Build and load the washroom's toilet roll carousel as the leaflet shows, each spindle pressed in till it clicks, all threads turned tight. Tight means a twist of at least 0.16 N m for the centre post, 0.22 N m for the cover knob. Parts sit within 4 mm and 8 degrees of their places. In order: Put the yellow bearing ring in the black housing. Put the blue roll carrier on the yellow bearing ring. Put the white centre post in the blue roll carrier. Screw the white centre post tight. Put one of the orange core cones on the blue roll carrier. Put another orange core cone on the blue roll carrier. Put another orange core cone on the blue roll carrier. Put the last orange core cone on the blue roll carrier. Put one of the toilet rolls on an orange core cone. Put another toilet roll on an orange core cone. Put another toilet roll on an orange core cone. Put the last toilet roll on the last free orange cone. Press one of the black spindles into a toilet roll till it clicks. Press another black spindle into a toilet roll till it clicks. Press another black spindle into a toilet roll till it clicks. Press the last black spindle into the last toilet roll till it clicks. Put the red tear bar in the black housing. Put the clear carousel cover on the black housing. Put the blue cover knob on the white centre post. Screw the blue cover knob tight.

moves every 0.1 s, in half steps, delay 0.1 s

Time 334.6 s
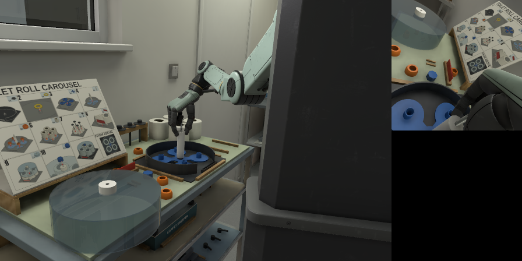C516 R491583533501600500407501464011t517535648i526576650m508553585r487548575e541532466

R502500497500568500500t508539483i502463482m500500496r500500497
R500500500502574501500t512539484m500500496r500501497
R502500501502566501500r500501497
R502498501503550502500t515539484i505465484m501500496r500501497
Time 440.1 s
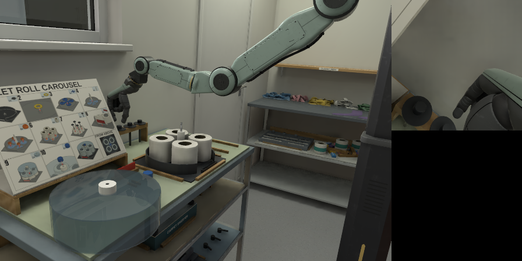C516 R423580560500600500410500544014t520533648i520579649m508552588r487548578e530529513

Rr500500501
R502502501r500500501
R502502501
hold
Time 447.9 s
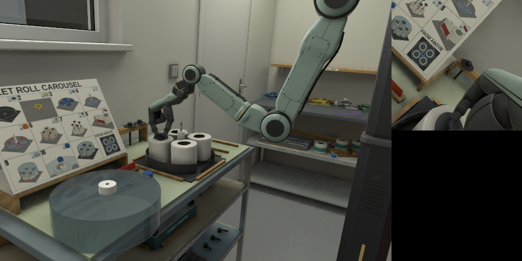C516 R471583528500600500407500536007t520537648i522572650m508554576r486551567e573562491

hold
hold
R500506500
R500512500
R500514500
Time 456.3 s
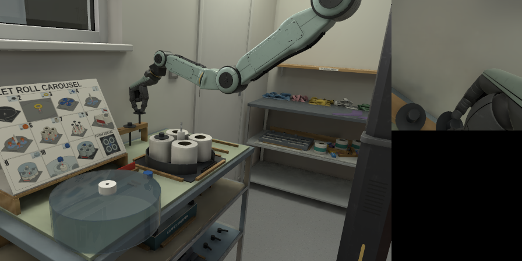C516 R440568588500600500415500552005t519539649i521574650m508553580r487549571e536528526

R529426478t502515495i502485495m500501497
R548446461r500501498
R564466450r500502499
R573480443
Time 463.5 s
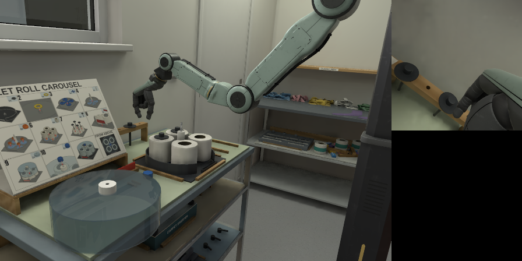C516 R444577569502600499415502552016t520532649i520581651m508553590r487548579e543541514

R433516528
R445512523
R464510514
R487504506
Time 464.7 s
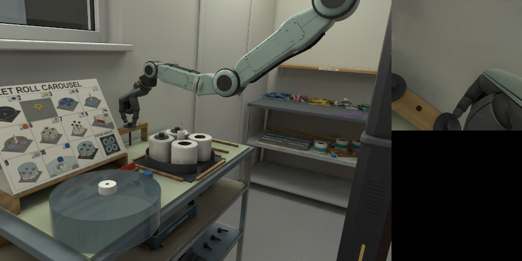C516 R432585574500600500414500552016t520532649i520581651m508553590r487548579e534531519

hold
hold
Rt500503500i501496500
R500504500t500506500i501493500
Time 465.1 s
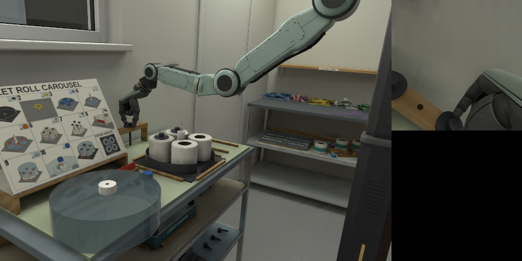C516 R432586574500600500415500552016t520532649i520580651m508553590r487548579e534531519

Rt500506500
Rt500506499i501492499
Rt500501499i501492499
hold
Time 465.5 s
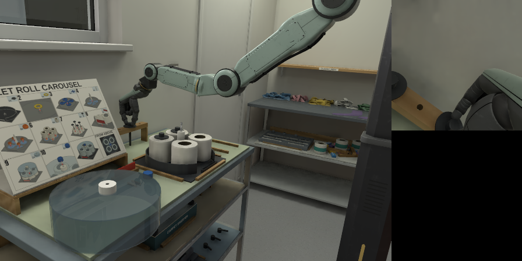C516 R432586574500600500415500552008t520537649i521574651m508553590r487548579e534531519

Rt500506499m500500499
Rt501513497i501491497m500500496r500500497
Rt501518495i502485495r500500496
Rm500500496
R501498498t502517495i503484494m500500496r500500497
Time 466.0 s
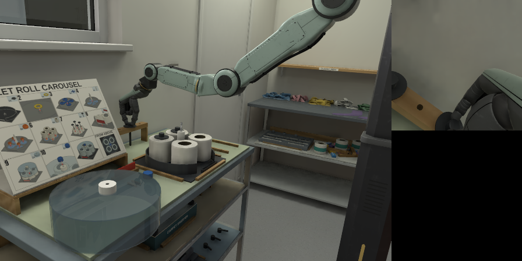C516 R432586574500600500415500552006t519538648i521573651m508553586r487548576e534531519

R501478498m500500496r500500497
R500450500m500500496r500500497
R502420501i502484495m500500496r500501497
R503400499m500500496r500501497
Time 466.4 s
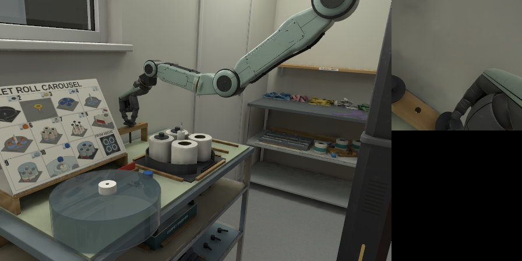C516 R432579574500600500415500552006t519538648i522573650m508553581r487549573e533531519

R504394498500500500500
R510402494501500503500m500501497r500501497
R530430485503500506500
R547456479506500510500
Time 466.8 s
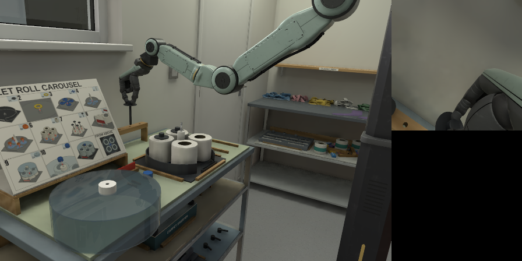C516 R433557573497600501415497552006t519538648i521573650m508554577r487550569e534531519

R556470475507500511500m500500499r500502499
R564478470508500514500
R569490466508498514500
R575494463507498511500
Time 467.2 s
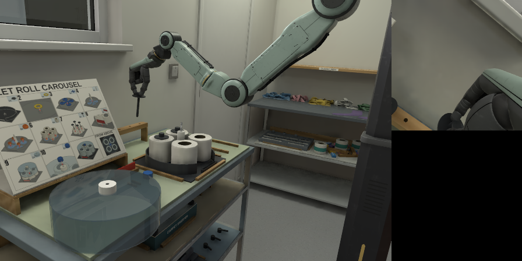C516 R446550567487599508416484551005t519539648i521571650m508554576r487552567e547545512

R586490460505500507500
R595488456501500505500
R598488455501500503500
R597490457
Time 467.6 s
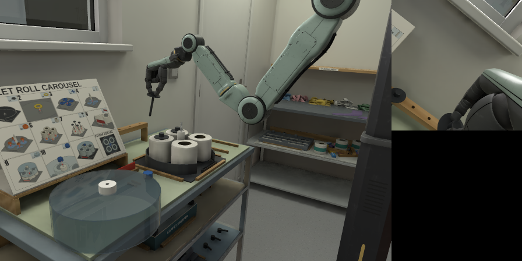C516 R466547558480597512417477550005t519539648i521571650m508554576r487552567e562555504

R595490456499500497500
R595492456497500494500
R595498456494500490500
R592504457491500483500
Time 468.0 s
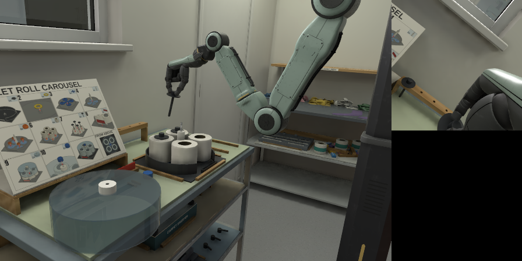C516 R487545548481598511417478551005t519539648i521571650m508554576r487552567e573561498

R592508457487500479500
R582522462485500478500
R562544474487500479500
R541558482490500485500
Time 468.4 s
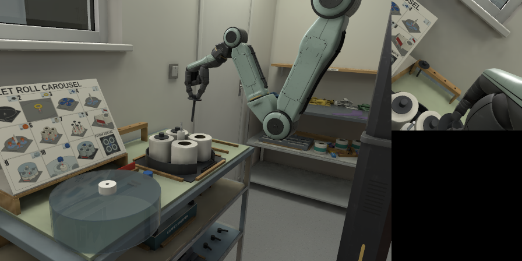C516 R507549539495600503415494552005t519539648i521571650m508554576r487552567e580563494

R518556492495500493500
R504542498t503511497i502489496
R500522500t502506499i501494498
hold
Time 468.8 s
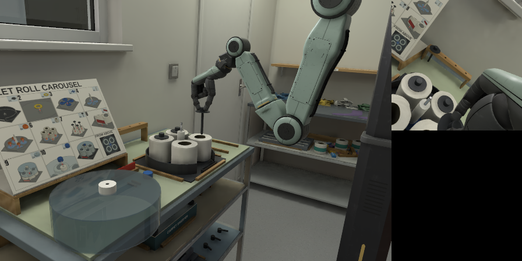C516 R511559537500600500415500552005t520539648i521572650m508554576r487552567e586565490

Rm500500501r500499500
Rt501508498r500499501
R498508499503500499500
R494526494506500497500
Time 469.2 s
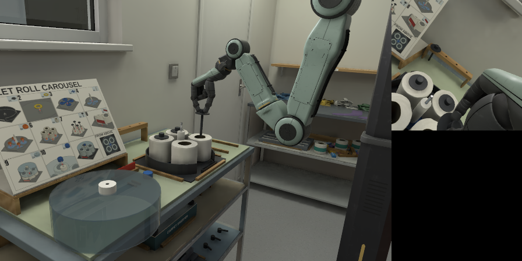C516 R510560537500600500415500552006t520539649i521572650m508554576r487551568e586565489

R492548493509500496500
R496564495
R499566497t500509498i501491498
R500556500t500510497i501490497r500500499
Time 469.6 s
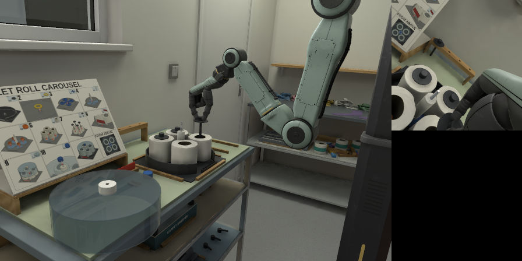C516 R509571536502600505414499552005t520539649i521572650m508554577r487551568e594566483

R502544501t501511497i502488497m500500499
R502538501
R500530500t501506499i501493498r500501500
R500524500
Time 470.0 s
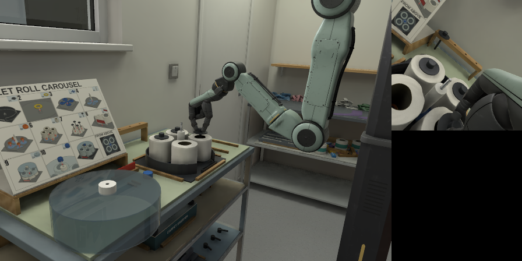C516 R509581537502600505415499552005t520539649i522572651m508554576r487551567e599566480

R500520500t501507498m500500501
R500520500t501509498i501493498
R500524500t501510497i501492497
R500530500t501511497i501490497
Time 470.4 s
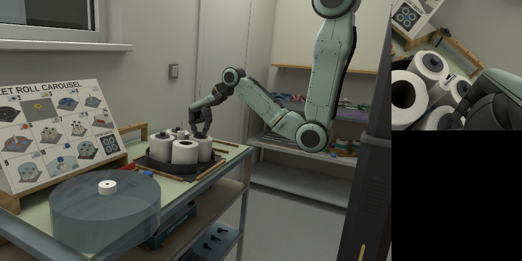C516 R509584537501600505415498552005t520538649i521571650m508554576r487552568e600566479

R500534500t501513496i502488496m500500499
Rt501515496i502487496
R500532500t501516495i502485495
R500528500
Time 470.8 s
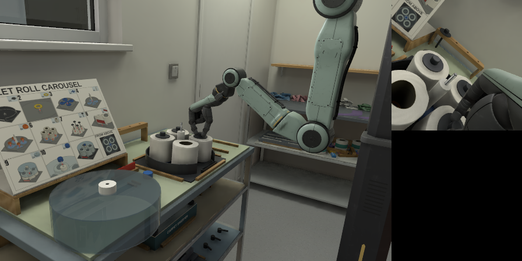C516 R509584536501600505415498552006t520538648i521571650m509554576r487552568e600566479

R500522500
R500516500
R500512500
R498506499
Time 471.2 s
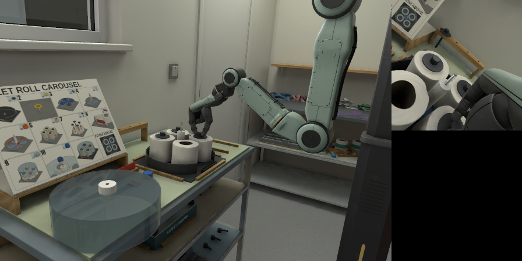C516 R509584537501600505415498552005t520538648i521571650m509554576r487552568e600566479

R499500497
R499496497
R500494500
Rt501514496i502487496
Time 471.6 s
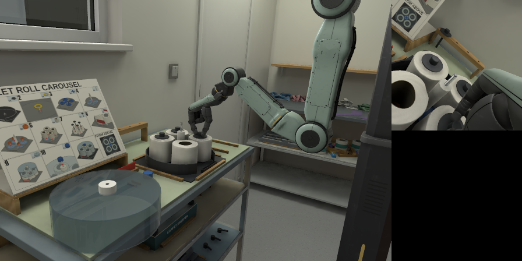C516 R509583536502600505415499552005t520539648i521571650m509554576r487552568e600566479

Rt501509498i502492498r500500499
Rt500508498i501493498
Rt500507499i501493498
Rt500504499i500496499r500500501
R500498500t500501500i500499500r500500501
Rt500500499i500501500
R500498500
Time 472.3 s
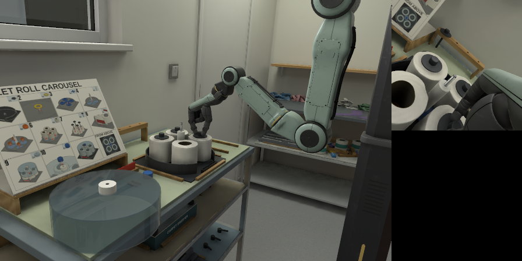C516 R509583536502600505415499552007t520537648i521573650m509554576r487552568e599566479

Rt500499500i500501500
hold
Rt500496500i500504499
Rt500494500i499507500m500500502r500498504
Rt500495500m500499509r500497508
Rt500498500i499504500m499500509r500497508
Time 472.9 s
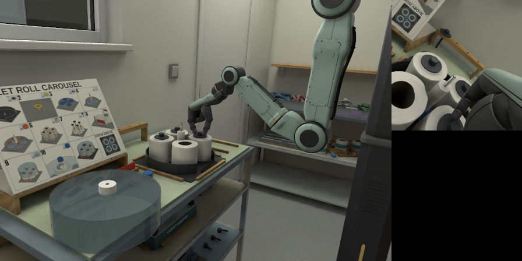C516 R509583536502600505415499552013t519534648i521577650m509554576r487551569e599566480

Rm500497506r500499506
Rm500500506r500500504
R500490500m500499504r500500503
R498468499
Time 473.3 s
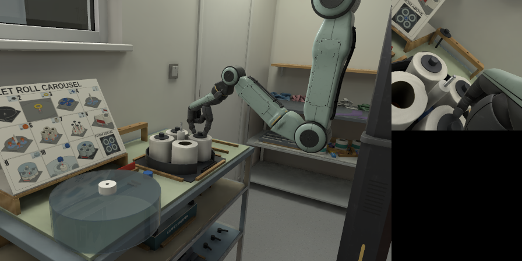C516 R509582536502600505415499552016t519532648i520581650m508552587r487549578e599566480

R488448500m499501502
R463434504498498499500
R436430507m500501501
R413444510498498499500
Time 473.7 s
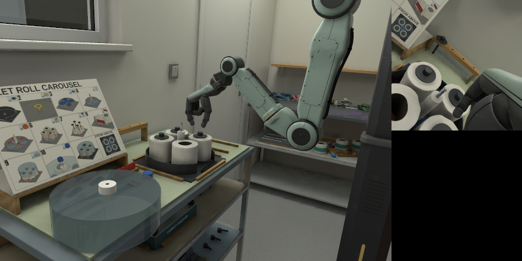C516 R504570537501600505414499551016t519532648i520581650m508552589r487549579e586565488

R399462510497496501500
R394482510
R395500508499498502500
R395516508499496502500
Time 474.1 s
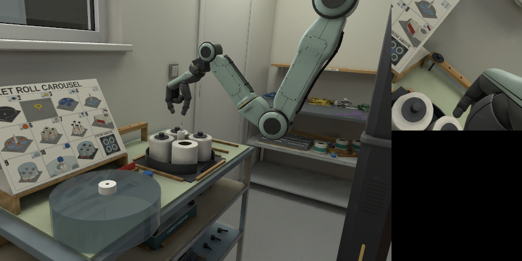C516 R481563539502600503413500550016t519532648i520581650m508553589r487549579e566559496

R394526510
R394530510499498502500
R394530510500498504500
R396528511500496504500
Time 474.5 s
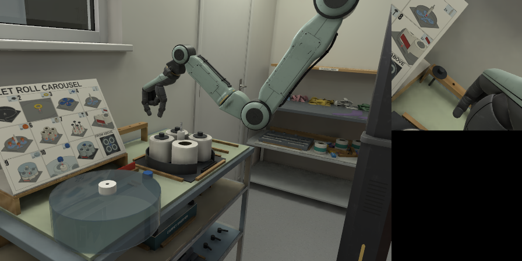C516 R458568541503600502412501548016t519532648i520581650m508553589r487549579e552552500

R399528510
R402528510500498504500
R405528507500498504500
R414526508500498504500
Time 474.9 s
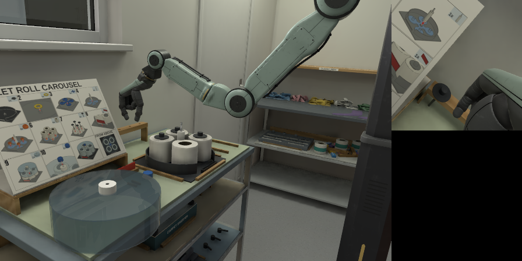C516 R435574543502600501411501546016t519532648i520581650m508553589r487549579e537541504

R423522508500498504500
R433520507
R440518507501498503500
R460514505
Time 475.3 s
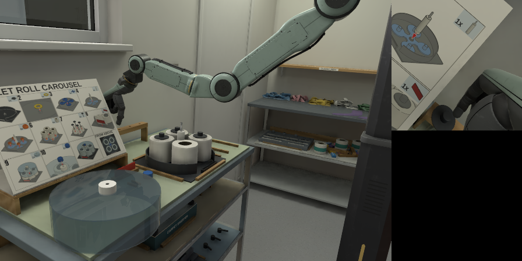C516 R418579545501600500410501544016t519532648i520581650m508553589r487549579e526528506

R485506503
hold
hold
R502502501499500502500
